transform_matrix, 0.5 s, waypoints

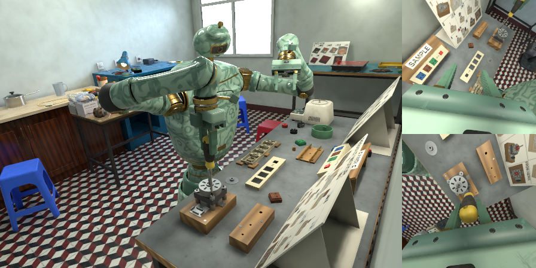R 469 -369 258, 0 -2 -100, 99 -15 1, 32. L 436 93 326, 33 -58 -75, -87 -49 0, 56. Base. Camera 954 -807 581, -70 60 -39, 67 73 -8
right matrix: 0.150 0.989 0.004 0.469 0.989 -0.150 -0.019 -0.369 -0.018 0.006 -1.000 0.258; gripper: 0.032
left matrix: 0.369 -0.869 0.330 0.436 -0.650 -0.494 -0.577 0.093 0.664 -0.002 -0.747 0.326; gripper: 0.056
base: 0.000 0.000 0.000

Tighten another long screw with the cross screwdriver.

right matrix: 0.951 0.309 -0.008 0.469 0.309 -0.951 -0.016 -0.370 -0.013 0.012 -1.000 0.255; gripper: 0.022
left matrix: 0.369 -0.869 0.329 0.436 -0.650 -0.494 -0.577 0.092 0.664 -0.001 -0.748 0.326
